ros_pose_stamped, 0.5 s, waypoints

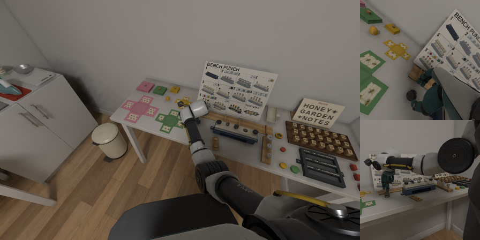R 613 -224 854, 3 -2 -100, 86 -50 3, 43, tips 15 17 124, 24 76 126, 6 76 125, -10 40 66, -21 39 60. Base. Camera 71 -15 1517, 63 -11 -77, -17 -99 0
pose: {position: {x: 0.6126, y: -0.2236, z: 0.8542}, orientation: {x: 0.866, y: 0.499, z: 0.008, w: 0.013}}
gripper: {position: 0.0433}
thumb: {thumb_x: 0.0152, thumb_y: 0.0175, thumb_z: 0.1243}
index: {index_x: 0.0237, index_y: 0.0760, index_z: 0.1256}
middle: {middle_x: 0.0064, middle_y: 0.0756, middle_z: 0.1252}
ring: {ring_x: -0.0101, ring_y: 0.0403, ring_z: 0.0660}
little: {little_x: -0.0213, little_y: 0.0389, little_z: 0.0596}
base: {forward: 0.0000, left: 0.0000, turn_left: 0.000}

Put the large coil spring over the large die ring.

pose: {position: {x: 0.6122, y: -0.2246, z: 0.8193}, orientation: {x: 0.867, y: 0.499, z: 0.010, w: 0.014}}
gripper: {position: 0.0367}
thumb: {thumb_x: 0.0152, thumb_y: 0.0225, thumb_z: 0.1243}
index: {index_x: 0.0237, index_y: 0.0700, index_z: 0.1256}
middle: {middle_x: 0.0064, middle_y: 0.0706, middle_z: 0.1252}
ring: {ring_x: -0.0103, ring_y: 0.0404, ring_z: 0.0649}
little: {little_x: -0.0213, little_y: 0.0393, little_z: 0.0592}
base: {forward: -0.0001, left: 0.0000, turn_left: 0.000}
